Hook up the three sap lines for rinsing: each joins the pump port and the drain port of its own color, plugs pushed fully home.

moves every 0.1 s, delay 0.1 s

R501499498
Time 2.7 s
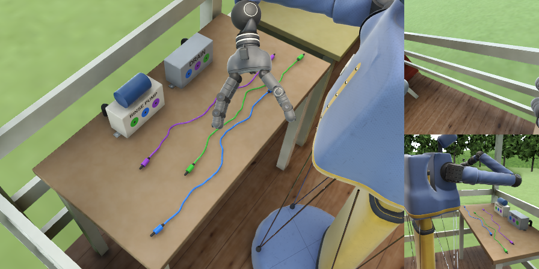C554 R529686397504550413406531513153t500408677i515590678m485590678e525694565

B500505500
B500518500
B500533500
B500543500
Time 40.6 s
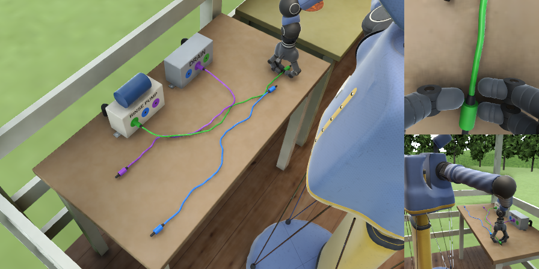C554 R593818570505600507424500565013t500480658i515515659m485517660e676682598

Ri500497501
Ri500497501
Ri500497502
Ri500497502
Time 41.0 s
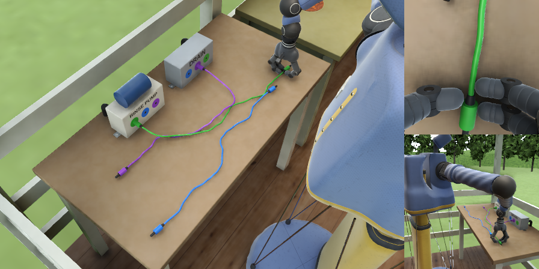C554 R593818570505600506424500565013t500480658i515512658m485518660e676682598

Ri500497502
Ri500496501
hold
Ri500496501
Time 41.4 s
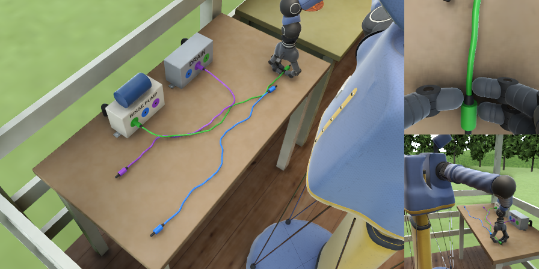C554 R593818570505600506424500565012t500479658i515509659m485518660e677682598

hold
Ri500497502
Ri500497502
Ri500497501
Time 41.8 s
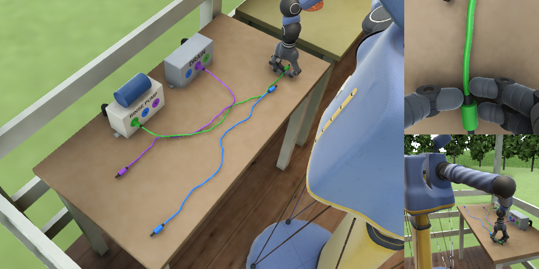C554 R593818570505600506424500565010t500479658i515506659m485518660e677682598

Rt500504499i500499500m500497499
R502500498t500510496i500495497m500493497
R502496498t500516493i500491495m500488495
R500491498t500516492i500489494m500487494
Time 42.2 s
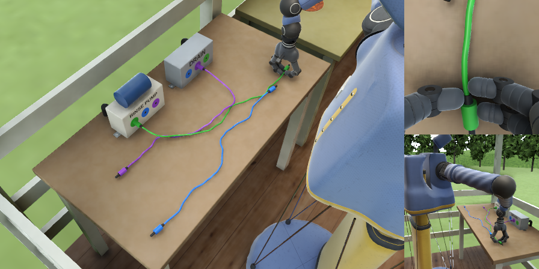C554 R593818570505600506424500565007t500482658i515505659m485516660e677682598

R496483498t500514493i500490495m500489495
R492478498500499501500t500510495i500493497m500491496
R486475497499494504500t500507497i500495498m500493498
R481474497499489507500
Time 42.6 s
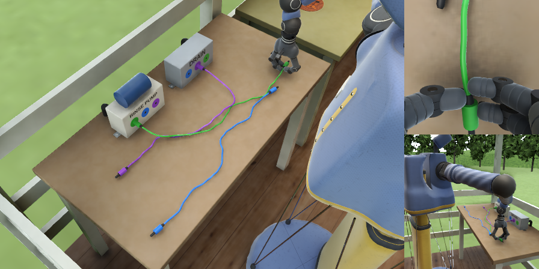C554 R590811570504600506423499564005t500483658i515505659m485516660e677681598

R479477497499487509500
R479481496498486510500t500509495i500493496m500491496
R478484497498486511500t500511494i500492496m500490495
R478485497498486511500t500512493i500490495m500489494
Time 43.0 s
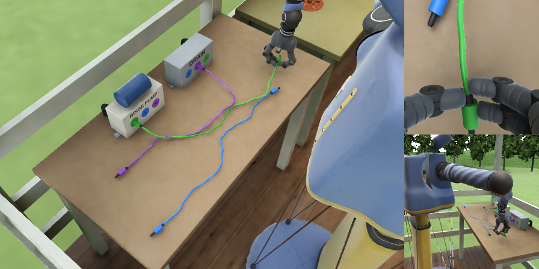C554 R580802569489599503413489547005t500483659i515505660m485516661e683677596

R478487497498486511500t500514492i500489494m500488494
R478488497498486511500t500515491i500488493m500486493
R477488497498485511500t500516491
R477489497497486511500
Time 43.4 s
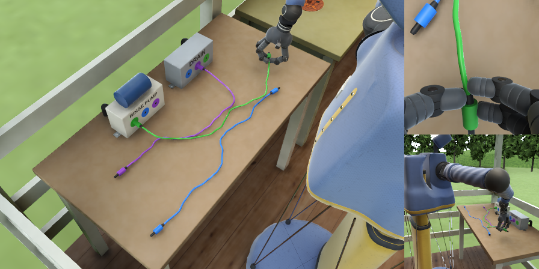C554 R570797568474597497407476528004t500483659i515504660m485516660e688673594

R476491497497486512500i500488493m500486493
R476492497498486511500
R475493497498485511500
R474495496498485511500t500515491i500489493m500487493
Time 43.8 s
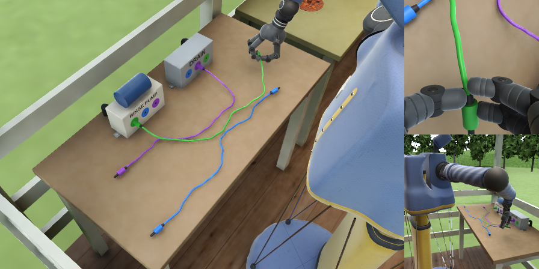C554 R558793567461591487408462508004t500484659i515504660m485516660e690672593

R475497496498486511500i500488493m500486493
R475498496497486511500t500516491
R475500497497486512500
R475502496498486511500
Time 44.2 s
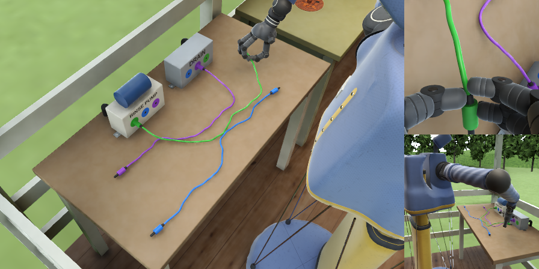C554 R547793565452583474415448490004t500484659i515504660m485516660e687674594

R475504496498486511500
R475506496498486511500t500513492i500490494m500488494
R475508497498486511500t500510495i500492496m500490496
R475508498498486511500t500508496i500494497m500492497
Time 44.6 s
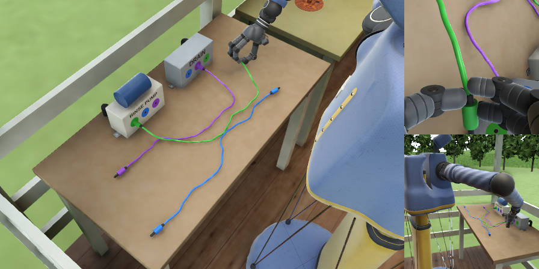C554 R535795564446574460429435475004t500484659i515504660m485516661e680679597

R475509499498486511500
R475511500498486510500
R475512502499490508500e468516508
R476512505500494505500t500510494i500492495m500490495e471513506
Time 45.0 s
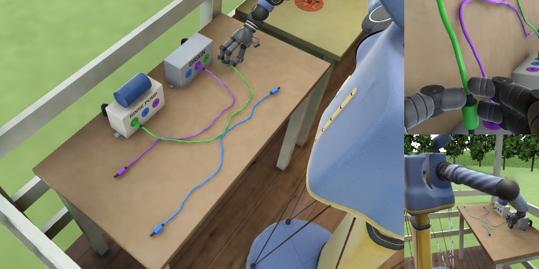C554 R524800564446564446446424464005t500483659i515504660m485516661e668687601

R481509506500497503500t500509496i500494497m500492496
R489507504
R495501502
Rt500509495
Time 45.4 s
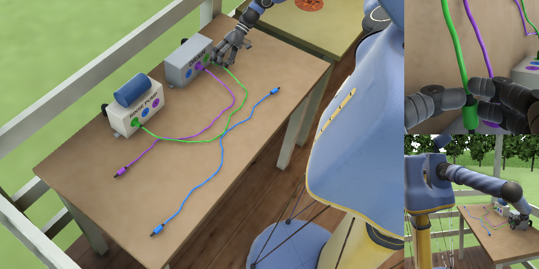C554 R517804567446562443450422462005t500483660i515504661m485516661e659691602

hold
hold
R497499503501498500500
R494500508501495501500
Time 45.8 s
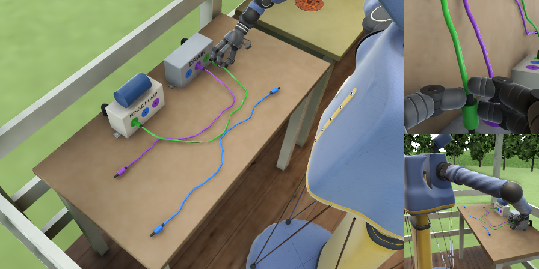C554 R516804567446562444451422462005t500483660i515504661m485516661e659691602

R494500507
R495499503
R497498502
R497497502
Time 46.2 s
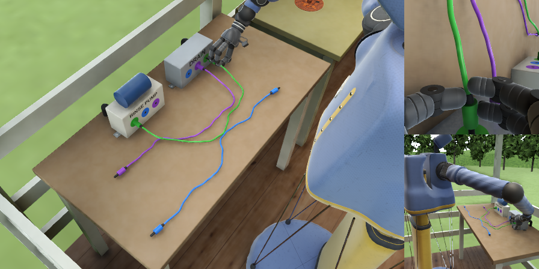C554 R514805570448562442453422459005t500483659i515504661m485516661e655693603

R496498502
R496499502
hold
Ri500493496m500491496
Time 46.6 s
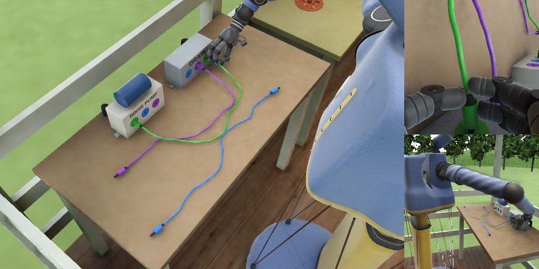C554 R512805571448562442453422459005t500483660i515504661m485516661e653693603

Rt500511494i500491495m500489495
Rt500513492i500490494m500488494
R499498500t500515491i500489493m500486493
R498498501t500516490i500488492m500485492
R496498502t500517490i500487492
R495498502
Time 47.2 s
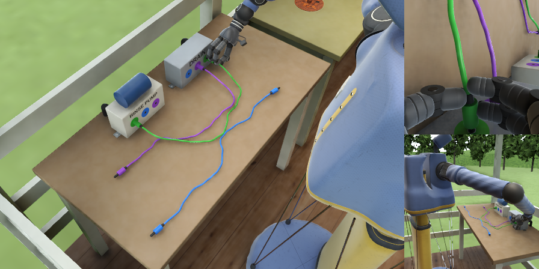C554 R512805571448562442453422459004t500483659i515504660m485516661e653693603

R495498502
R496498502
R496498503
R495498504
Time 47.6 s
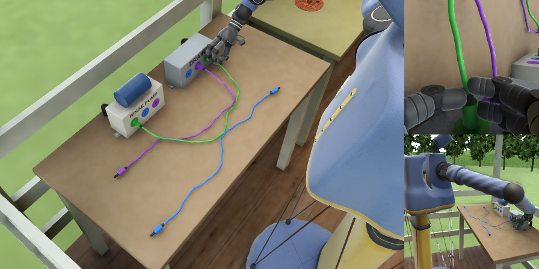C554 R511805572448562442453422459004t500484659i515504660m485516661e652694603

R494498504
R494497504
Rt500516490i500488492
R499498501t500511493i500495495m500490494
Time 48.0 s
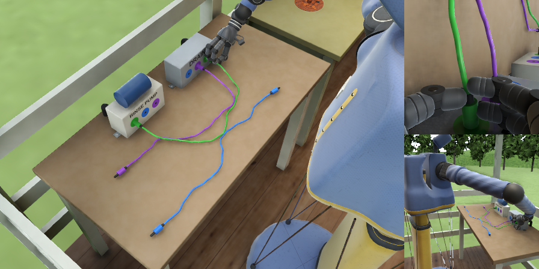C554 R510805573448562442453422459004t500484659i515504660m485516661e651694603

R503497498t500499498i500509498m500501497
R503497498t500492500i500516500m500507499
Rt500490500i500519500m500508499
Rt500490501m500508500
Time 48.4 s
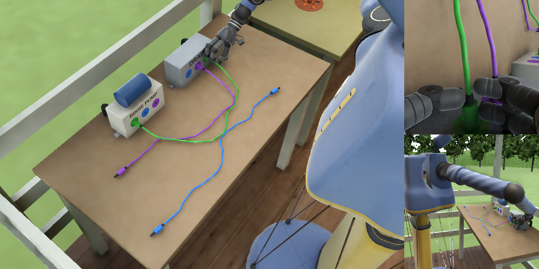C554 R510805573448562442453422459015t500480659i515514659m485520660e651694603

Rt500496500m500504500
Ri500502500m500501500
hold
R503497500t500501500
R508493502
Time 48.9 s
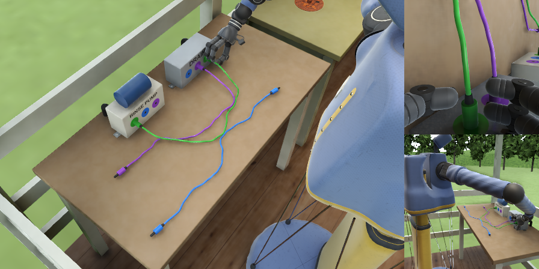C554 R510804573448562442453422459029t500473659i515525660m485525660e652694603

R517487504500501499500
R525484504501503498500
R529484503501506496500
R528486499501511493500
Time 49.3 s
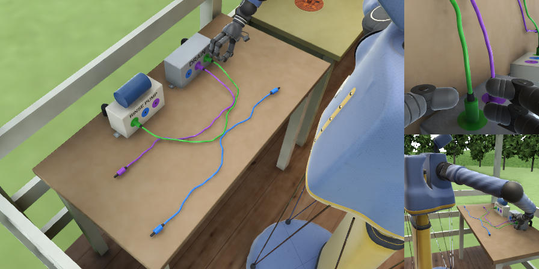C554 R517800575447563444451423460028t500474659i515524660m485525660e659690602

R525488497501514490500
R523490496501515490500
R522491495501515490500
R523492495501515490500
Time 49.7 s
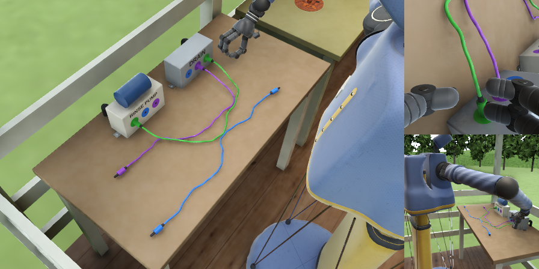C554 R528795575446571455434431470028t500474659i515524660m485525660e673683600

R523493494501515490500
R523495494501515490500
R522496494502514490500
R522496494502514490500
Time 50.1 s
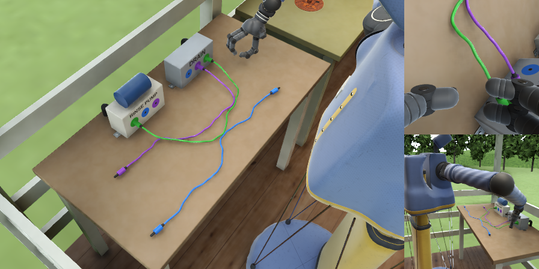C554 R538793573448580469419442487028t500474659i515524660m485525660e682678597

R522497494501515490500
R523499494501515489500
R523500494501515489500
R522501494502515490500
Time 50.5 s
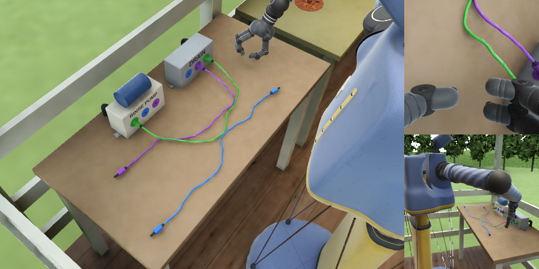C554 R548793572455588482411456505028t500474659i515524660m485525660e686675595

R522502495502515490500
R522503494501515489500
R521504494501515489500
R521504495502515489500
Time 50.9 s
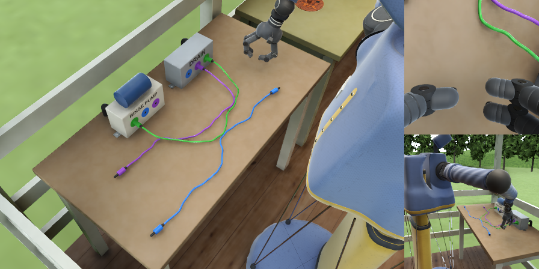C554 R558795570466594492409469526028t500474659i515524660m485525660e686675595

R521504495502515489500
R520505495501515489500
R520506494501515489500
R520507495502515489500
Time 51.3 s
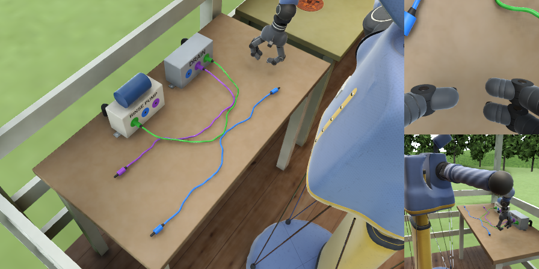C554 R568797569480598500413482547028t500474659i515524660m485525660e682677597

R521507495502515489500
R520508495501515489500
R521509495501514490500
R523512494501512491500
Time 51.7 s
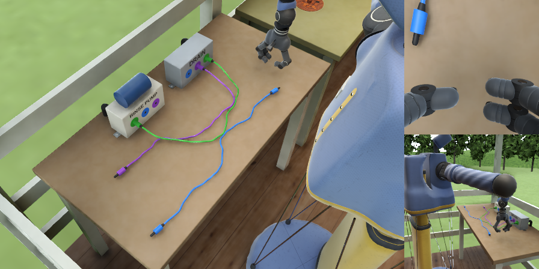C554 R577801567496600505425494566028t500474659i515524660m485525660e675681599

R522512495501509493500
R517510496
R511506496500501498500
hold
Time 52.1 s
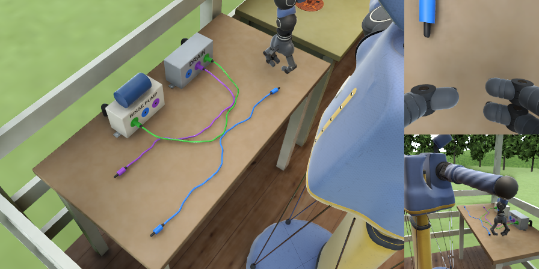C554 R586806566506600506434499575028t500474659i515524660m485525660e673683599

hold
hold
R500499499
hold
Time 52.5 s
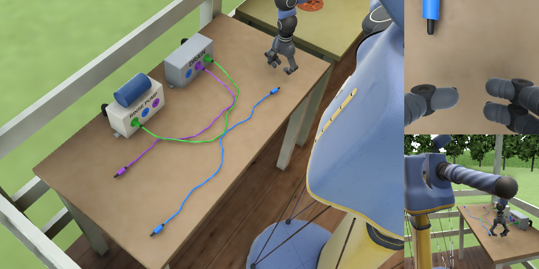C554 R587807566507600506434500575028t500474659i515524660m485525660e672683600

R501499499
hold
hold
hold
B500504500
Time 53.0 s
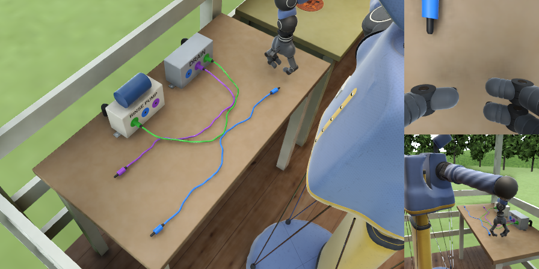C554 R587807566507600506434500575028t500474659i515524660m485525660e673683600

B500516500
B500531500
R498496494501500500500 B500544500
R498496494 B500551501
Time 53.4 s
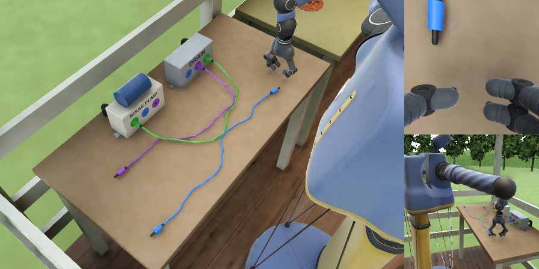C554 R585808560507600505434501575028t500474659i515524660m485525660e670683593

B500551501
B500545500
B500533500
B500516501
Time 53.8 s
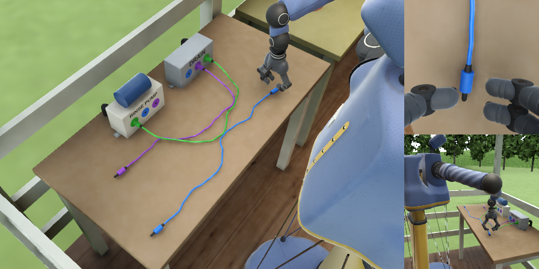C554 R576807538507600507434500575028t500474659i515524660m485525660e662683573

hold
hold
hold
hold
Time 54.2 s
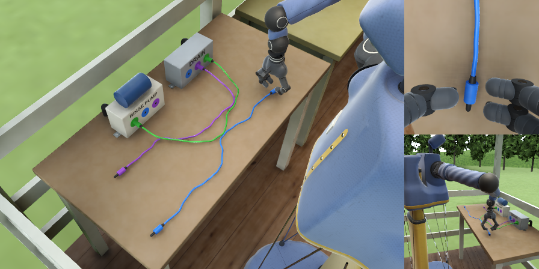C554 R575808537507600506434500575028t500474659i515524660m485525660e661683569

R498501493
R498508494
R499514496500501500500
R500517497t500504500i500496500m500496500
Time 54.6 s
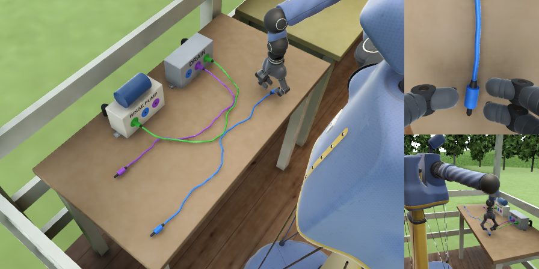C554 R574809535507600506434500575028t500474659i515524660m485525660e659684570

R501515498500501500500t500505500i500495500m500495500
R501511499
R500507498t500503500i500495500m500495500
R500505497t500503500i500495500m500495500
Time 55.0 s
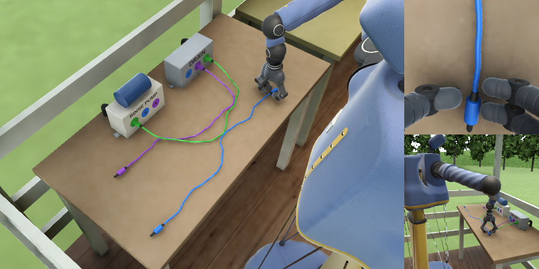C554 R574817535507600506435500576020t500478659i515520660m485521660e656687570

Rt500503500i500495500m500501500
Rt500504500i500495500m500502500
Rt500504499i500496500
Rt500504499i500496500
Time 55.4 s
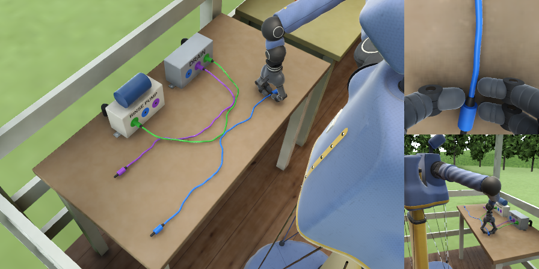C554 R574818534507600506435500576013t500482659i515515660m485519660e656688570

Rt500504499i500496500
Rt500504500i500496500
Rt500498500i500496500
Rt500498500i500495500
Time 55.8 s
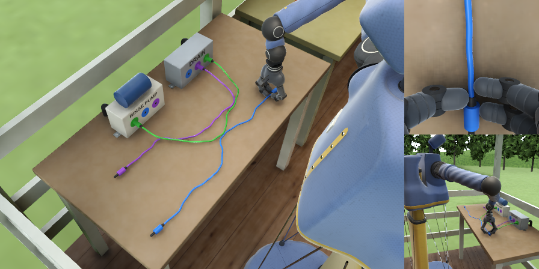C554 R574818534507600506435500576008t500486659i515511660m485520660e656688570

hold
Ri500495500
Ri500495500
Ri500495500
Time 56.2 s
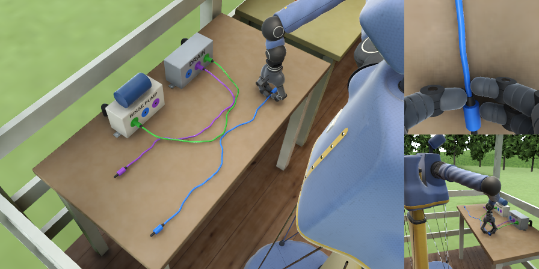C554 R574818534507600506435500576009t500483659i515508660m485520660e656687570

Rt500506497i500496497m500495498
Rt500512494i500492495m500491496
Rt500517490i500489492m500487494
hold
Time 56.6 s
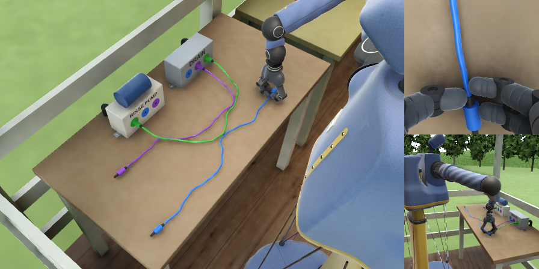C554 R574818534507600506435500576006t500484658i515506660m485519659e656687570

R501498499i500488493
R500493499t500511494i500490495m500491497
R499488499t500509495i500493496m500494497
R495482499500499500500t500507497i500494498m500495499
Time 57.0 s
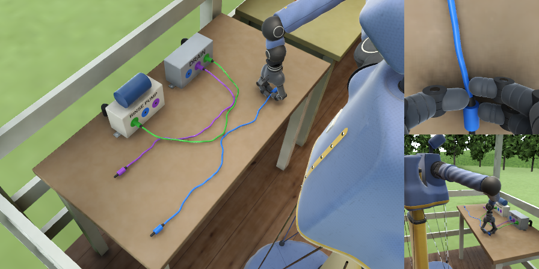C554 R574817535507600506435500576004t500486658i515506660m485517659e656687570

R491476499500497500500i500494497m500495498
R484474499501492499500
R479475500501487497500t500508495i500493496m500493497
R483483500500488497500t500510494i500492495m500492496
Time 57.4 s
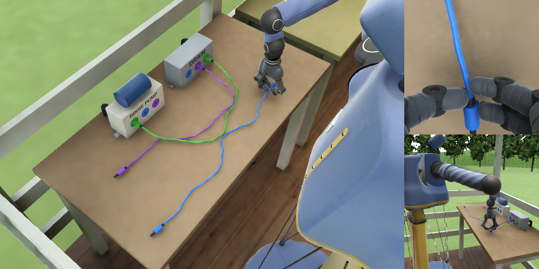C554 R570808535507600507430500572004t500485659i515506660m485518660e655686571

R490490500500492498500t500511494i500490495m500491496
R494494499501495499500i500491495
R495494499501495499500t500507496i500494497m500494498
R494494499500495499500e494496502
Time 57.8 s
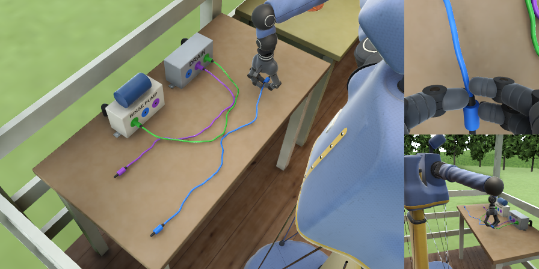C554 R564803535509599508421502561004t500486659i515506660m485518660e649689572

R493494499500495499500e491493502
R493494499501495499500e491491503
R492494499501494499500e491491503
R491492499500493499500e489491502
